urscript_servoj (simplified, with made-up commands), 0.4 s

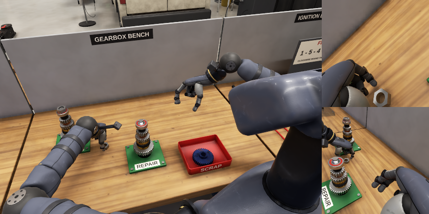R joints 76 43 -60 100 90 -67 33, 544 -77 1059, -24 40 -88, 87 50 0, 63, tips 15 8 124, 24 86 125, 6 86 125, -10 40 66, -21 39 60. L joints 70 47 -77 83 62 -51 25, 659 255 868, 0 0 -100, -97 26 0, 30, tips 15 -16 124, 15 -77 125, 6 -44 75, -10 -40 66, -21 -39 60. Torso joints 665. Camera -64 255 1572, 75 -28 -61, -37 -93 -2
right: servoj([1.3275, 0.7572, -1.0524, 1.7537, 1.5677, -1.1668, 0.5707])
right: rq_move(88)
right: set_thumb([0.015, 0.008, 0.124])
right: set_index([0.024, 0.086, 0.125])
right: set_middle([0.006, 0.086, 0.125])
right: set_ring([-0.010, 0.040, 0.066])
right: set_little([-0.021, 0.039, 0.060])
left: servoj([1.2164, 0.8270, -1.3415, 1.4428, 1.0874, -0.8980, 0.4285])
left: rq_move(176)
left: set_thumb([0.015, -0.016, 0.124])
left: set_index([0.015, -0.077, 0.125])
left: set_middle([0.006, -0.044, 0.075])
left: set_ring([-0.010, -0.040, 0.066])
left: set_little([-0.021, -0.039, 0.060])
set_torso([0.665])

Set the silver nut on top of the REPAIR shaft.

right: rq_move(87)
left: servoj([1.1995, 0.8216, -1.3439, 1.4308, 1.0761, -0.8798, 0.4288])
left: set_index([0.015, -0.078, 0.125])
left: set_ring([-0.010, -0.040, 0.067])
